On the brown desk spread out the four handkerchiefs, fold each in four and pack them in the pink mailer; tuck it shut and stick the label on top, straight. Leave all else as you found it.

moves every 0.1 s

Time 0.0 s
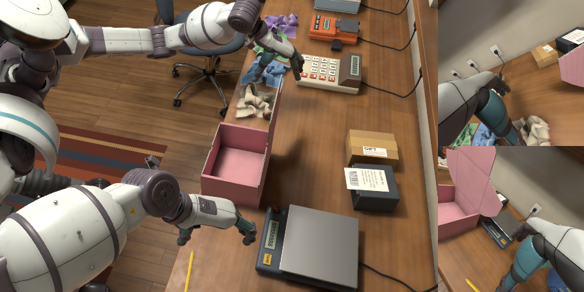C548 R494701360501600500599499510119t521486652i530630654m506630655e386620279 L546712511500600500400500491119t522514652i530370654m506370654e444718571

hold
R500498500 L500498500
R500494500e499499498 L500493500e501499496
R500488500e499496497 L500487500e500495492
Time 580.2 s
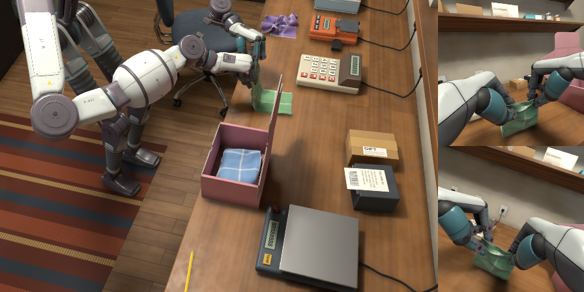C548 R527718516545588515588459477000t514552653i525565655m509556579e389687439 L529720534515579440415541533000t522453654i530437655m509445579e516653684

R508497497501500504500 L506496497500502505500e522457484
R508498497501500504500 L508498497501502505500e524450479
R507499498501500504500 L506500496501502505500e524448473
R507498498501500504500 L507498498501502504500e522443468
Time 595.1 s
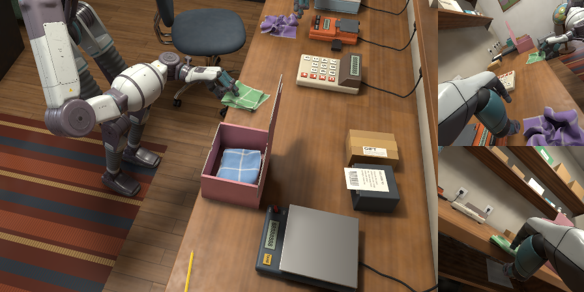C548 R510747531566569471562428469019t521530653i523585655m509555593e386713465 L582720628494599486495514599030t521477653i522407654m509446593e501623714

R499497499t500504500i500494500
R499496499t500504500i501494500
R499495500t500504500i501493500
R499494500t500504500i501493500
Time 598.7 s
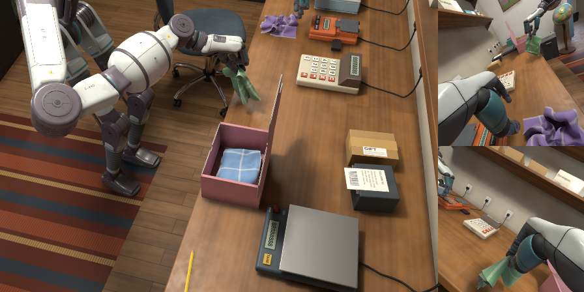C548 R518706519541591502591459495000t514546653i526561654m509556579e395671430 L582720628494599486495514599030t521477653i522407654m509446593e501623713

R504469469500491511500
R503475471500490510500e496451479
R503480473499488509500
R503484474499487507500
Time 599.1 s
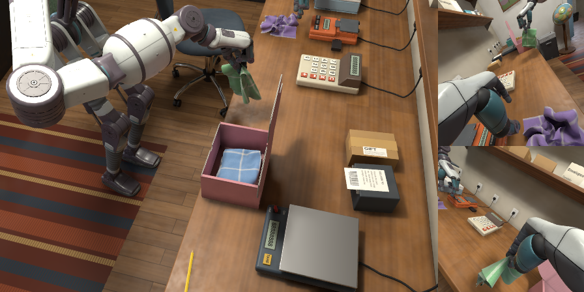C548 R518696507527596506596472509000t514546653i526560654m509556579e394651422 L582720628494599486495514599030t521477653i522407654m509446593e501623714

R502486475498487506500
R502487475498487505500
R502488475498486505500
R502489475498486505500
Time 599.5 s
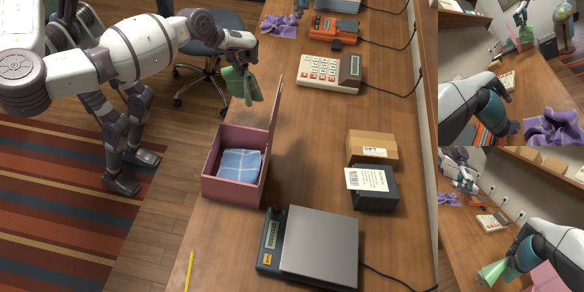C548 R518690497518598507594480529000t514546653i526560654m509556579e390639418 L582720628494599486495514599030t521477653i522407654m509446593e501623714

R501490474498486505500
R501492474498486505500
R500493474498486505500e500485498
R500495473498487505500e502488499
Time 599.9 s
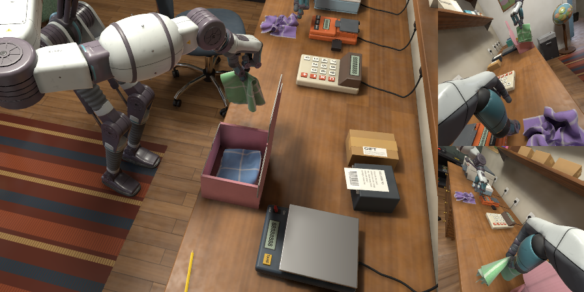C548 R518686486511599507587487548000t514546653i526560654m509556579e389631416 L582720628494599486495514599030t521477653i522407654m509446593e501623714

R499497472497487505500
R499498471498486504500
R498499468498485502500
R497501465498485502500
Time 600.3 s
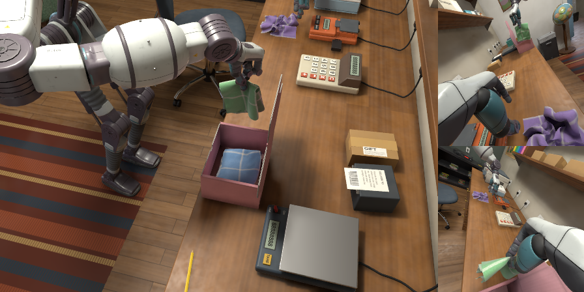C548 R517685474505600505576493565000t514546653i526560654m509556579e390630416 L582720628494599486495514599030t521477653i522407654m509446593e501623714

R496501463498485502500
R496501461498485501500e502498500
R496503460497486501500
R496503460497486501500
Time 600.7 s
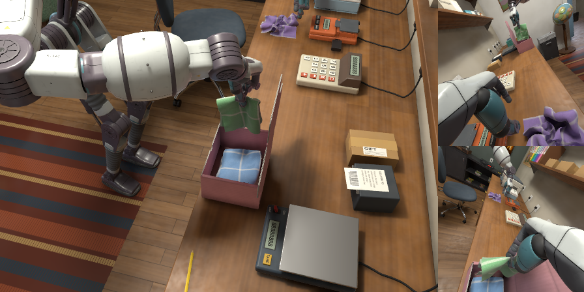C548 R515686457503600503560496580000t514546653i526560654m509556579e390630416 L582720628494599486495514599030t521477653i522407654m509446593e501623714

R495503461498485502500
R494505462498486502500
R495508465497487501500
R495511469498489501500e509500502
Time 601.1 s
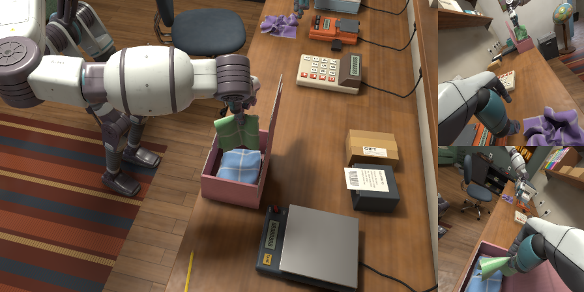C548 R513688441501600501543498590000t513546653i526560653m509556579e393632417 L582720628494599486495514599030t521477653i522407654m509446593e501623714

R494516474498492501500
R495518480499495501500
R497515487499497501500
R499509493499498501500
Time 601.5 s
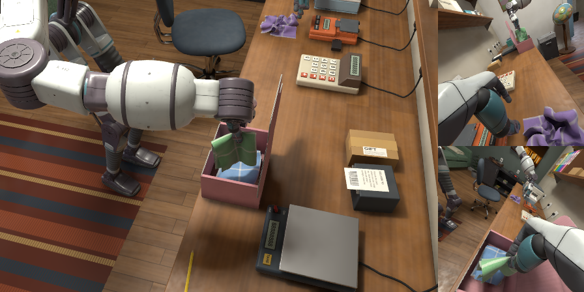C548 R510694433500600501535499594000t513546653i526560653m509556579e395634418 L582720628494599486495514599030t521477653i522407654m509446593e501623714

R500503497499499500500
hold
hold
hold
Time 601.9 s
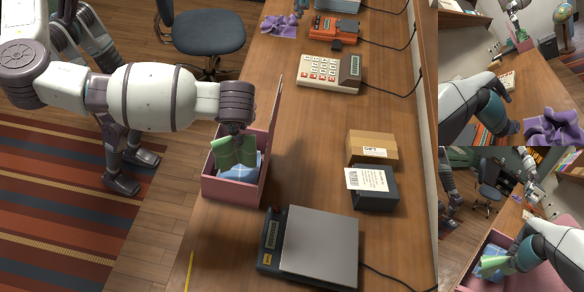C548 R510695432500600500534500594000t513546653i526560653m509556579e396634418 L582720628494599486495514599030t521477653i522407654m509446593e501623714

hold
hold
hold
hold
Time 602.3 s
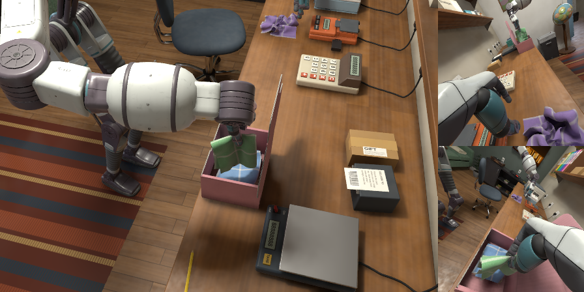C548 R510695432500600500534500594000t513546653i526560653m509556579e396634418 L582720628494599486495514599030t521477653i522407654m509446593e501623714

hold
hold
hold
hold
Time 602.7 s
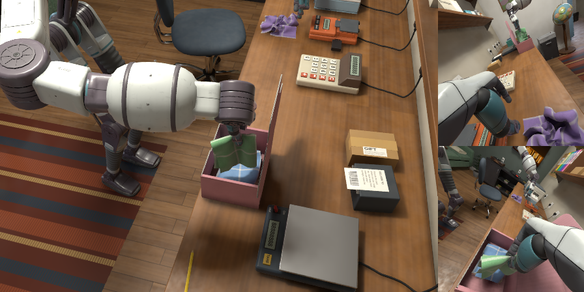C548 R510695432500600500534500594000t513546653i526560653m509556579e396634418 L582720628494599486495514599030t521477653i522407654m509446593e501623714

hold
hold
hold
hold
hold
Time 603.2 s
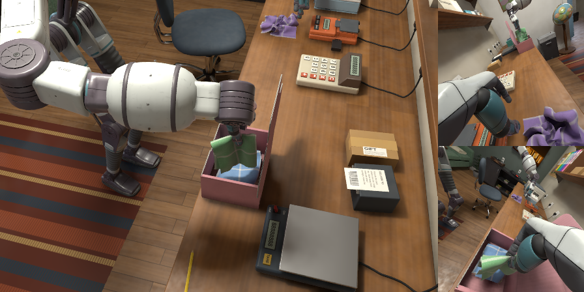C548 R510695432500600500534500594000t513546653i526560653m509556579e396634418 L582720628494599486495514599030t521477653i522407654m509446593e501623714

R500502500499501501500
R500504500498501501500
R500507500496502502500
R500510499495504504500
